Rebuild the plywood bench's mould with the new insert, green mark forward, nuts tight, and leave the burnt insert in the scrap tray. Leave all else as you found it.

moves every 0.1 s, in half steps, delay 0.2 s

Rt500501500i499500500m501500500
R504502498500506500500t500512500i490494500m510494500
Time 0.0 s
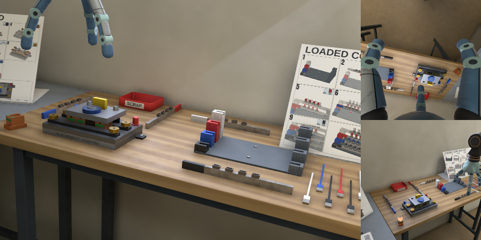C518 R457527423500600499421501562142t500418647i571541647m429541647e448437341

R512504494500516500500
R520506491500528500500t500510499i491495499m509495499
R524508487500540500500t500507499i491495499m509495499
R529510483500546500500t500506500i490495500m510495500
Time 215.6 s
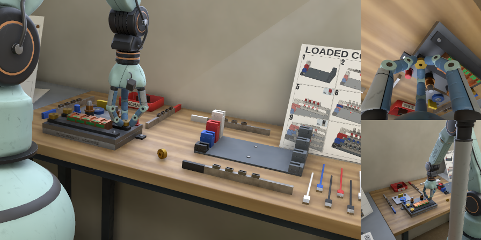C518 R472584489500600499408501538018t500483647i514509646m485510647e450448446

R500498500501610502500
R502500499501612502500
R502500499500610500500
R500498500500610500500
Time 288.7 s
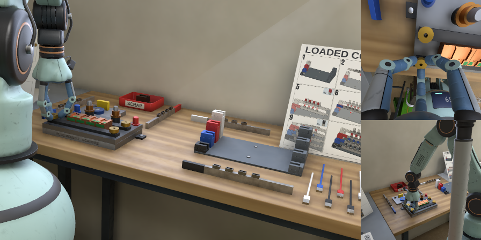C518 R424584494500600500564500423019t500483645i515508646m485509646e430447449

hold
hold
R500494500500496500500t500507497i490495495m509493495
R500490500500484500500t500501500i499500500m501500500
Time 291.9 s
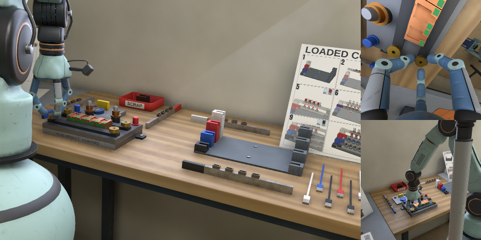C518 R424583494500600500464500407030t500477646i520511646m481512646e430446448

hold
hold
R502500499500502500500t500504500i496498500m504497500
R502500499500504500500
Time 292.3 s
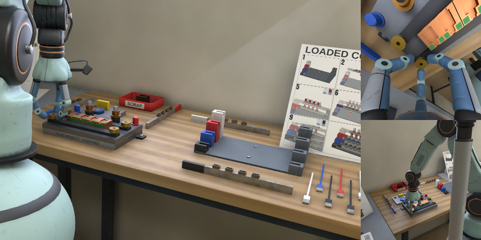C518 R424584494500600500493500400030t500477646i520511646m481512646e430447449

R501500502500508500500t500504500i496498500m504497500
R501500502500518500500t500504500i496498500m504498500
R500500500500546500500t500501500i499499500m501499500
R500500500500574500500t500505497i492495495m509494495
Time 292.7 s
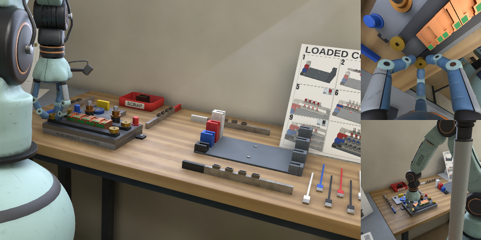C518 R424584494500600500490500400023t500480646i517510647m484510647e430447449

R500502500500594500500t500511494i484491491m516490490
R500502500498604501500t500516492i480489488m520487487
R500500500498612501500t500515493i481490489
R500498500500610500500
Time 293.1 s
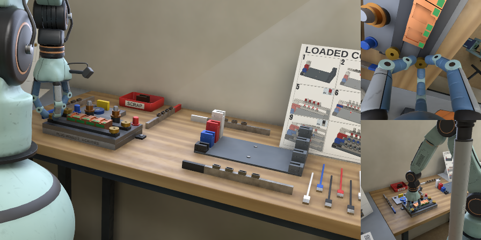C518 R424584494500600500444500417020t500482646i515508646m485509646e430447449

R500498500500612500500t500514493
R500500500498610501500
R500500500498612501500
R500498500500612500500
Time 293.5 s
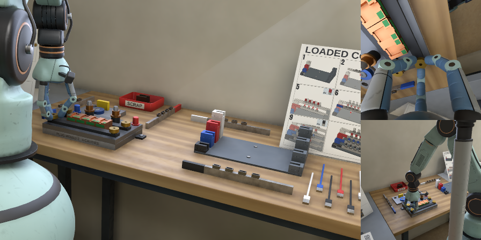C518 R424584494500600500401500486019t500482646i515508646m485509646e430447449

R500498500500612500500
R502498499501610502500
R502498499501610502500
R500498500498612501500
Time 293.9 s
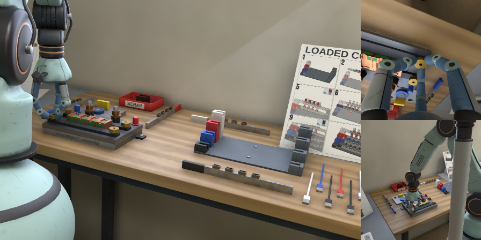C518 R424584494500600500423500564019t500482646i515508646m485509646e430447449

R500498500498612501500
R500498500501610502500
R500498500501612502500
R500498500498610501500
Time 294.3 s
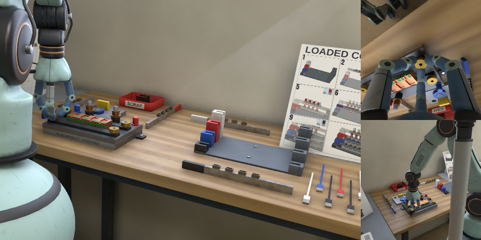C518 R424584494500600500495500600019t500482646i515508646m485509646e430447449

R500498500498612501500
R500498500500612500500
R500498500500610500500
R500498500500610500500
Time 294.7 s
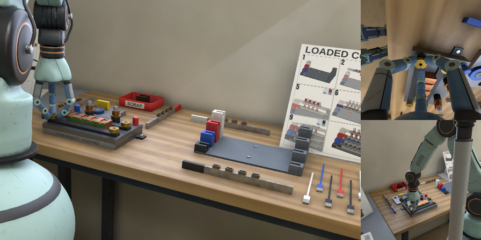C518 R424584494500600500572500570019t500482646i515508646m485509646e430447449

R500498500500610500500i481491489m518487488
R499498498501612502500
R500498500501610502500
R500498500498610501500
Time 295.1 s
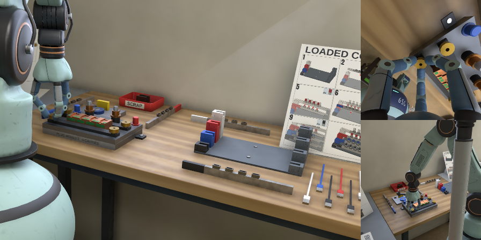C518 R424584494500600500600500494019t500482646i515509646m485509646e430447449

R500498500498612501500
R500498500500602500500
R500498500500562500500
R500498500500524500500
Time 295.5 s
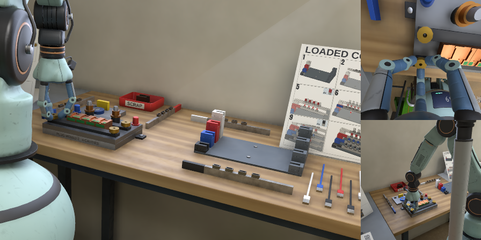C518 R424584494499600500562500422019t500482646i514509646m485508646e430447449

Rt500511495i484491491m517490490
Rt500509496i487493493m514492492
hold
hold
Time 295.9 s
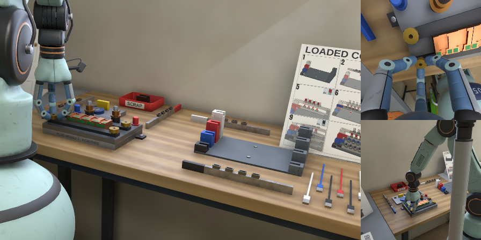C518 R424584494500600500539500408019t500482646i514509646m485508646e430447449

hold
R498496501
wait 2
R500494500500496500500t500508497i490494495m512493494
R500490500499486498500t500503499i496498498m504498498
R500484500501446497500t500499500i501500500m499501500
R498482501502404499500t500497500i503501500m498502500
R499490498500386500500m498502500
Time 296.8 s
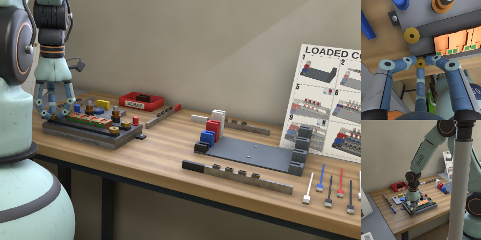C518 R424584494500600500543500410020t500482646i515510646m484508647e430447449

R500500500498384501500i504502500m497502500
R500502500500384500500t500498500
R500500500500382500500i502501500m498501500
R501500497499384498500
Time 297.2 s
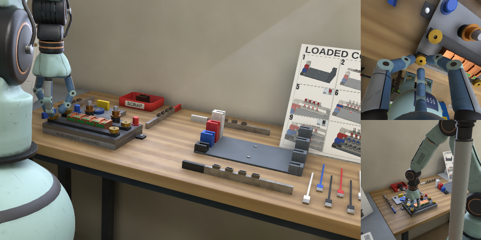C518 R424581494500600500594500466026t500479646i517511646m482510646e430446447

R502500499499382498500
R500500500500380500500
R500500500500382500500
R500500500500382500500
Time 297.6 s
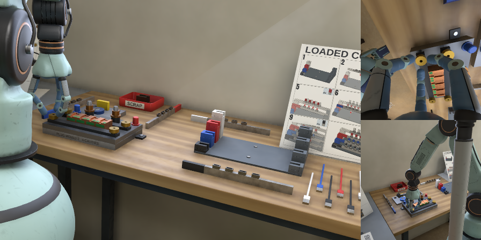C518 R424582494501600500586500552029t500477646i519511646m480511646e430446447

R500500500500382500500
R500500500500384500500
R500500500499382498500
R500500500499382498500
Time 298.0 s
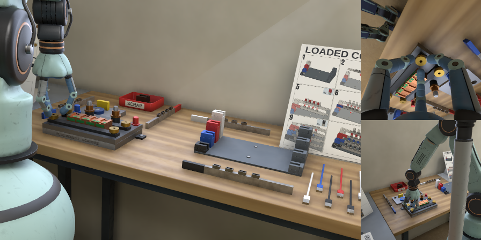C518 R424581494500600500514500599029t500477646i519512646m480511646e430446447

R500500500500384500500
R500500500500382500500
R500500500500384500500
R500500500500382500500
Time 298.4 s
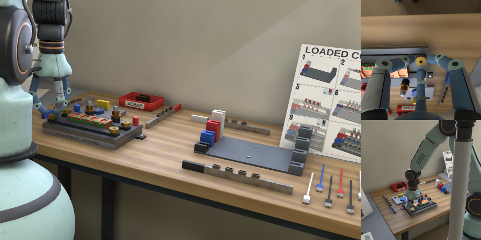C518 R424582494500600500432500573029t500477646i519512646m480511646e430446447

R500500500502382499500
R500500500502382499500
R500500500499382498500
R500502500499384498500
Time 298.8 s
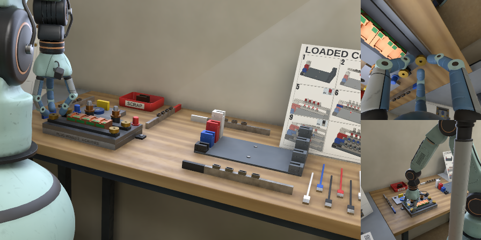C518 R424582494500600500400500494029t500477646i519512646m480511646e430446447

R500506500500382500500
R500512500500382500500
R500514500500392500500
R500508500500432500500
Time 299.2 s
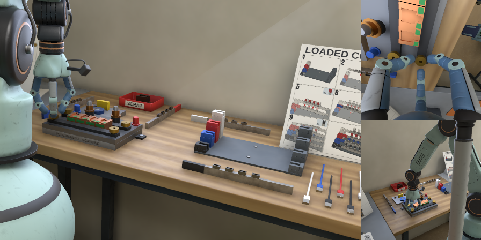C518 R424582494500600500442500418029t500477646i519512646m480511646e430446447

R500502500
R500500500
R500500500500500500500
hold
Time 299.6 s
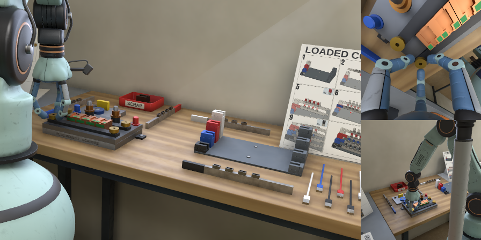C518 R424584494500600500490500400029t500477646i519512646m480511646e430447449

Rt500504500i497498500m504498500
R498500501500502500500
R498502501500504500500t500504500i497498500m504498500
R498502501500508500500t500504500i497498500m504498500
R500500500500518500500t500499500i501500500m504498500
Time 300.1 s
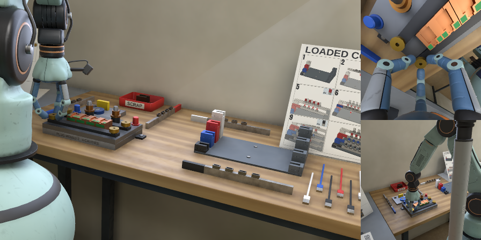C518 R424584494500600500490500401024t500480646i517510646m483510647e430447449

R500500500500546500500t500503499i496497498m504497498
R500500500500574500500t500509496i488493494m511493494
R500500500500598500500t500512495i485493493m513491492
R500500500500612500500t500513494i483492491m514490491
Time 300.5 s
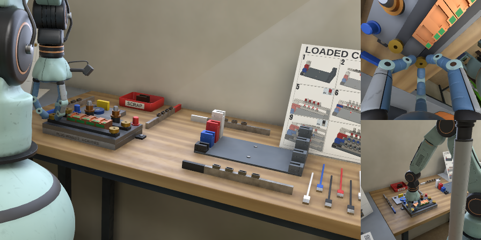C518 R424584494500600500472500404022t500481647i518509646m485510647e430447449

R500500500500616500500t500514493i482491490m516489490
R500500500500618500500t500515492i481490489m518488488
R500500500500620500500
R500500500500618500500
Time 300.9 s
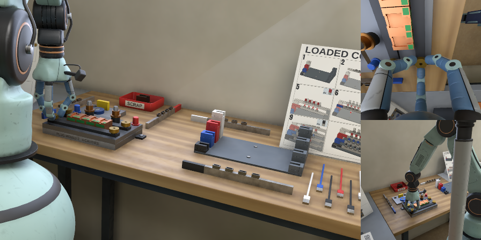C518 R424584494500600500412500452019t500482646i516509646m486508646e430447449

R500498500500618500500
R500498500501618502500
R500500500501618502500
R497498499500618500500
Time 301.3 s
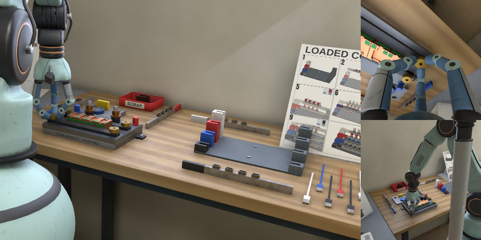C518 R424584494501600500408501538019t500483646i515509646m486508646e430447449

R497498499500616500500
R498498501500618500500
R500498500501620502500
R500498500501620502500
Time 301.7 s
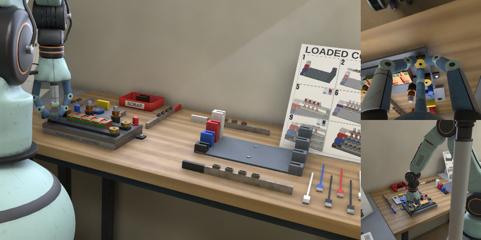C518 R424584494501600500471500596019t500482646i515509646m485508646e430447449

R498498501501618502500
R498498501500616500500
R498498501500616500500
R498498501501610502500
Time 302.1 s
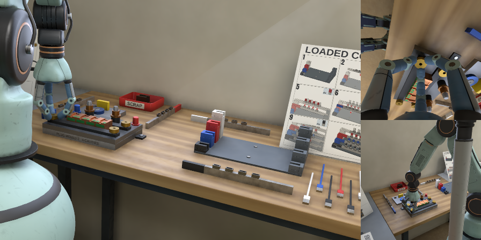C518 R424584494500600500557500582019t500482646i515508646m485509646e430447449

R498498501501572502500i480495490m516483488
Ri480497490m514480488
R498498501500504500500t500513494i481500492m512480490
Rt500515493i479499490m513478488
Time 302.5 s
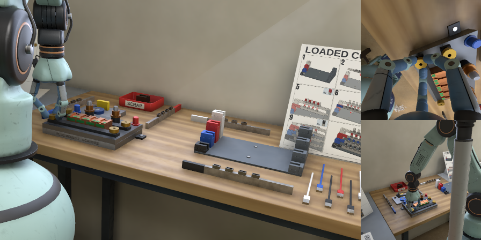C518 R424584494500600500597500524019t500483646i516504645m488513646e430447449

R500496500500498500500t500511495i486496493m513487491
R500486500500490500500t500504498i495499498m504495497
R499476503500476500500t500499500i501500500m500502500
R505474514500446500500t500497500i503501500m498503500
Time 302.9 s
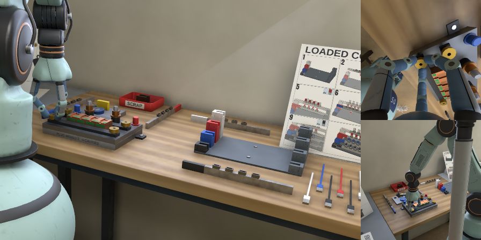C518 R424584494500600500597500523019t500483646i516506645m487512646e430447449

R512482528500416500500t500494501i506503501m495504501
R518492544500398500500t500496501i504504501m494501501
R521500548502392499500t500497501i502504501m495499501
R521506544502396499500i501503501m497498500
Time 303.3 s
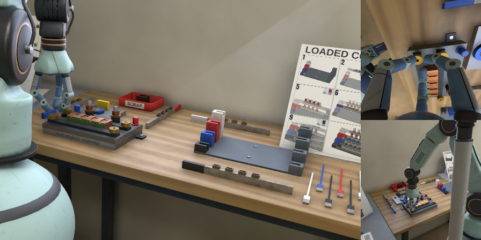C518 R425579497500600500582500557023t500480646i518506645m486514646e431446447

R515510536502406499500i501502501
R509520520500432500500m499499500
R503526505500462500500
R500518500502484499500i500501500
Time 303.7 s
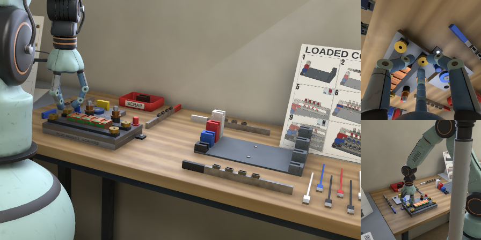C518 R429580507500600501519500598029t500478647i520510646m481512646e432449452

hold
R500500500500500500500
hold
R500500500
